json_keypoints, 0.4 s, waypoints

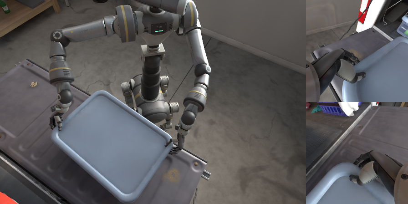R 440 -646 133, 74 -5 -67, -45 -78 -43, 28, tips 15 20 104, 21 64 105, 2 57 105, -8 35 49, -18 33 45. L 691 -75 132, -2 -77 -64, -88 -29 38, 26, tips 18 -21 104, 19 -63 105, 2 -56 105, -10 -53 102, -23 -55 92. Camera 980 -289 1132, -50 17 -85, 25 97 5
{"right": {"points": [351.7, -639.9, 213.4, 451.0, -627.0, 143.1, 429.7, -664.3, 122.4], "thumb": [15.1, 20.2, 103.8], "index": [21.3, 63.6, 105.2], "middle": [2.4, 57.4, 104.9], "ring": [-8.2, 35.2, 49.1], "little": [-17.7, 32.8, 45.3]}, "left": {"points": [693.2, 17.2, 209.1, 670.5, -81.6, 140.8, 711.2, -68.0, 123.3], "thumb": [17.9, -20.6, 103.8], "index": [19.1, -62.6, 105.5], "middle": [2.1, -56.4, 105.5], "ring": [-10.2, -53.0, 102.1], "little": [-23.1, -54.6, 92.0]}}

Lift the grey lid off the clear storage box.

{"right": {"points": [351.4, -641.4, 227.8, 447.7, -633.3, 154.7, 433.3, -659.3, 140.4], "thumb": [15.7, 58.5, 84.7], "index": [16.8, 35.9, 96.1], "middle": [4.0, 39.5, 96.0], "ring": [-9.1, 36.7, 46.5], "little": [-17.7, 33.8, 43.7]}, "left": {"points": [694.4, 18.6, 224.1, 676.9, -78.1, 153.4, 704.4, -69.3, 141.5], "thumb": [14.0, -56.6, 85.8], "index": [16.7, -32.1, 94.3], "middle": [3.6, -43.7, 100.0], "ring": [-10.2, -52.9, 102.1], "little": [-22.7, -54.2, 91.9]}}
